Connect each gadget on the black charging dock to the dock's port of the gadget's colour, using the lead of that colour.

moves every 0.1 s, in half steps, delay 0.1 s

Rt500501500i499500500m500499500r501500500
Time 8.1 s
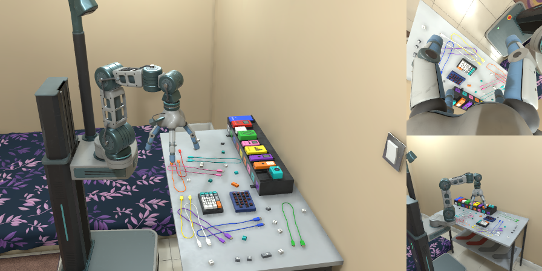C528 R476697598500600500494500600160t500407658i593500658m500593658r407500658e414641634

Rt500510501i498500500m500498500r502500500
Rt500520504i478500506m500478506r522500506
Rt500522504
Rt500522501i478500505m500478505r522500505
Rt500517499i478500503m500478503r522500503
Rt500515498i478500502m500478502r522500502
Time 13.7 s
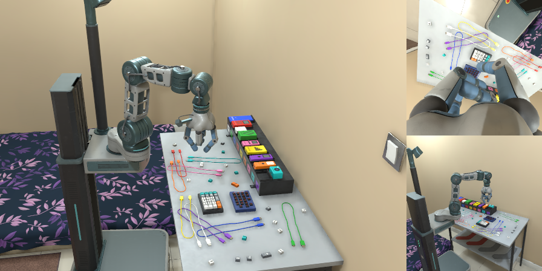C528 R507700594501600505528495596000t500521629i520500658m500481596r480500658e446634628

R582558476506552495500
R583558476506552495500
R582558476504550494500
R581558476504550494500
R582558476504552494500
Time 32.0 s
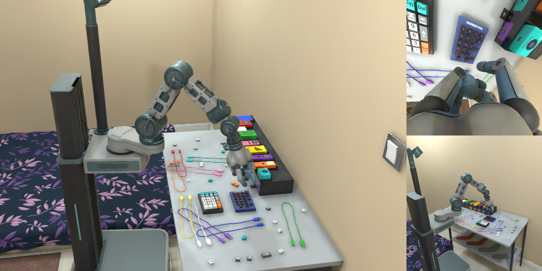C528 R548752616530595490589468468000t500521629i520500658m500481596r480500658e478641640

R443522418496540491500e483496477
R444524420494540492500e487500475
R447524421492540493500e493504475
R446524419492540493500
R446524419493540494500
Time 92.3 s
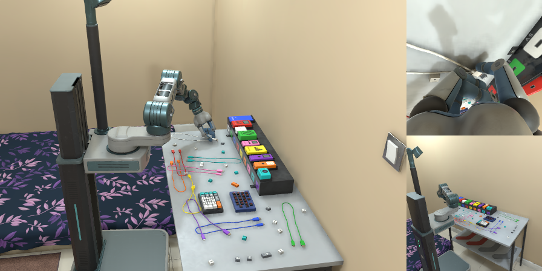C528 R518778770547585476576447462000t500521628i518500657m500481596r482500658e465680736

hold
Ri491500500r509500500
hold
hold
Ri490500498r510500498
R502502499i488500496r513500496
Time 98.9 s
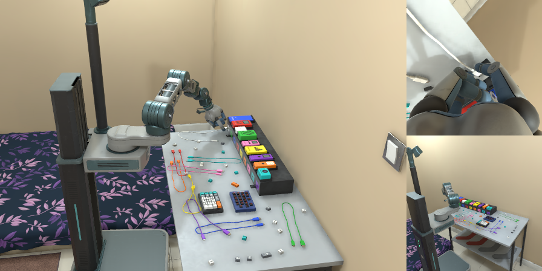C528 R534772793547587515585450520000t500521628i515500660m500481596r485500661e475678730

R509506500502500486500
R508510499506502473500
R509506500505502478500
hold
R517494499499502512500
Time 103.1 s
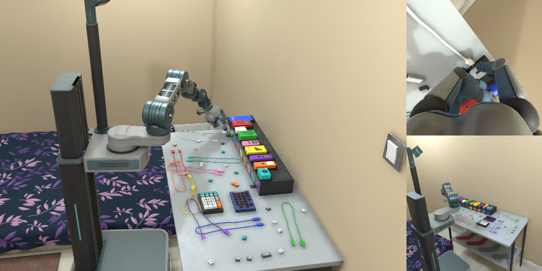C528 R534769792557581517579441519000t500521628i520500658m500481596r480500658e472676730

R478476466499520503500
R475490454497528503500
R474500442498534505500
R474506437498538505500
R474508437498538505500
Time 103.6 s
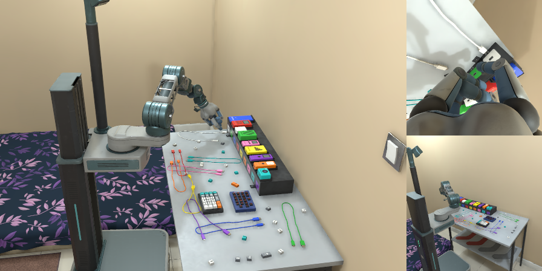C528 R528766779556583501583444498000t500521628i520500658m500481596r480500658e468671728

R474506442498534505500
R478506446498530505500
R483506457497524503500
R488504473499518503500
R493500485
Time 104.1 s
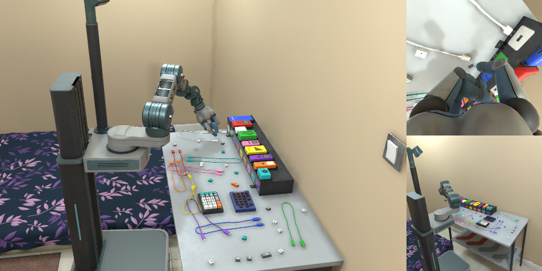C528 R522768766551585487582447478000t500521628i520500658m500481596r480500658e466670726

hold
R500500500498500501500
hold
hold
hold
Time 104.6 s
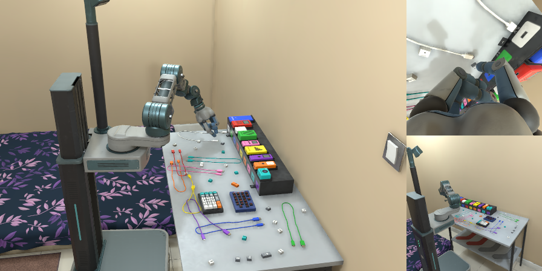C528 R522768766551585486582447477000t500521628i520500658m500481596r480500658e466670726

hold
hold
R509496520500492500500
R522490543500482500500
R533490568500472500500
R539494581502466499500e518524520
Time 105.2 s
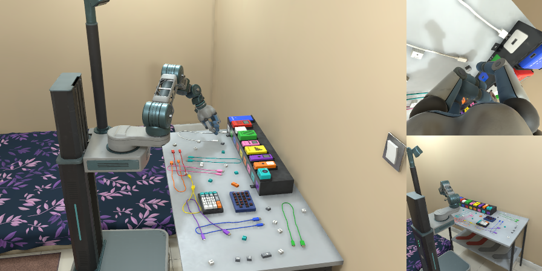C528 R526766774552585492584447487000t500521628i520500658m500481596r480500658e468671729

R540500585502464499500
R540506579501466497500
R531510563501472497500
R522508543502480499500
R512504521502488499500
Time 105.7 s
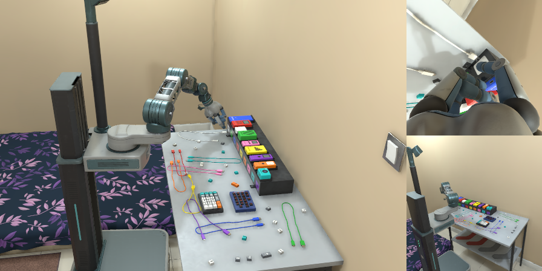C528 R535768793553585506584447509000t500521628i520500658m500481596r480500658e473678735

hold
R498500501
hold
hold
hold
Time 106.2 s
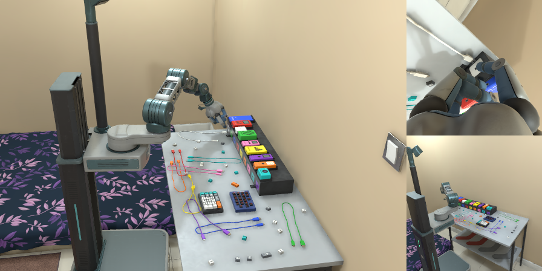C528 R535768793553584507584446511000t500521628i520500658m500481596r480500658e473678735

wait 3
R500520500499500503500e503516501
R498538501e503528507
R500540500e502526505
R498530501500498500500
R499524498
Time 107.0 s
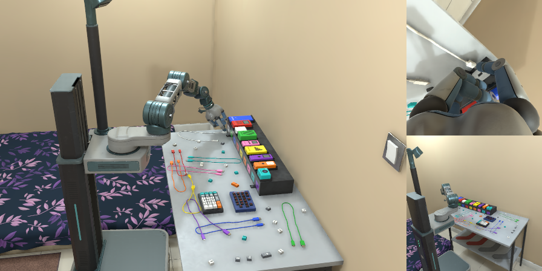C528 R535774794552585507584448511000t500521628i520500658m500481596r480500658e473683736

R500520500
R500512500
hold
hold
R500498500
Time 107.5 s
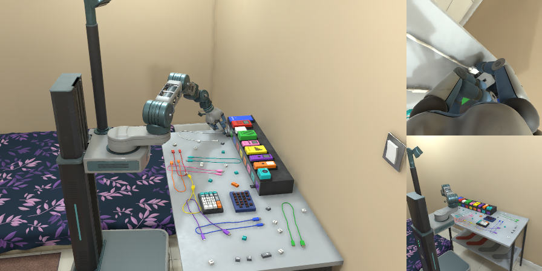C528 R535778793552585507584448512000t500521628i520500658m500481596r480500658e474685737

hold
R500498500
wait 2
Ri483500492r516500493
Ri481500490r519500490
Ri482500490r518500490
Ri483500488r517500488
Rr517500488
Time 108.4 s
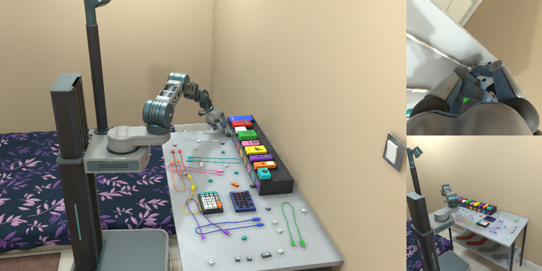C528 R535778793552585507584448512000t500521628i509500653m500481596r491500653e474684737

hold
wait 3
R500482500
R496464500
R485450496500502500500
R473444493
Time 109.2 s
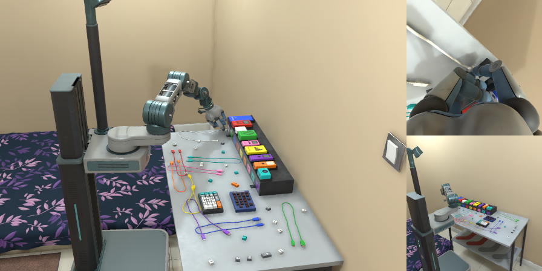C528 R534772793552585507584448511000t500521628i509500653m500481596r491500653e473680735

R461432491500504500500
R451428485
R446432472500506500500
R445446455498506501500
R447466436498508501500
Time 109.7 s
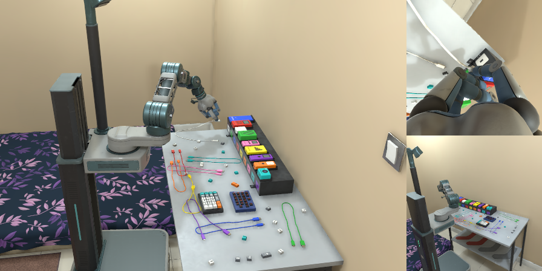C528 R523756789552585506585447509000t500521628i509500653m500481596r491500653e466669730

R454488422498508501500
R471514416498508501500e482484446
R489534422498508501500
R513552441500506500500
R529558467500504500500
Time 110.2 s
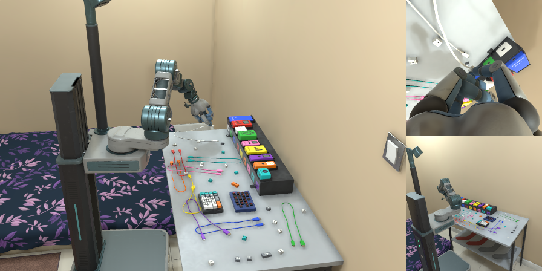C528 R516759768553585502585447503000t500521628i509500653m500481596r491500653e461662715

R532550483
R525534491
R513516494
hold
hold
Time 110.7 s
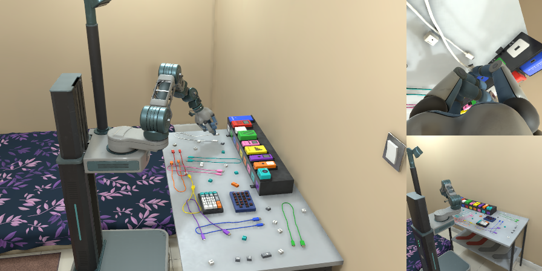C528 R521767765553585501585447502000t500521628i509500653m500481596r491500653e465666716

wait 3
R499492503500514500500
R501484506500528500500
R499488513498530501500
R499496513498524501500
R501508508500514500500
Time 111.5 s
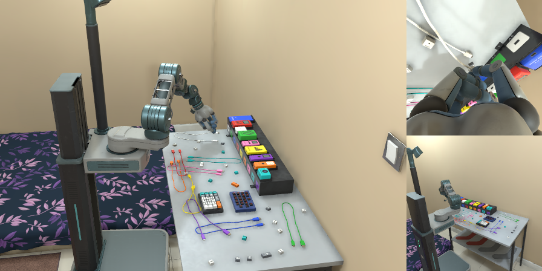C528 R521765767552585492584448488000t500521628i509500653m500481596r491500653e465668722

R501516502
R501520497
R499520498
R499522498
R500522500
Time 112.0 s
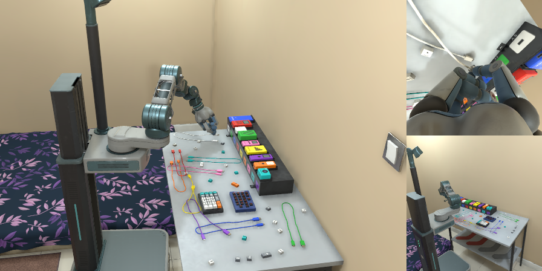C528 R521769767552585490584448484000t500521628i509500653m500481596r491500653e465671725

R500522500
R500522500
R500520500
R500518500
R498512501
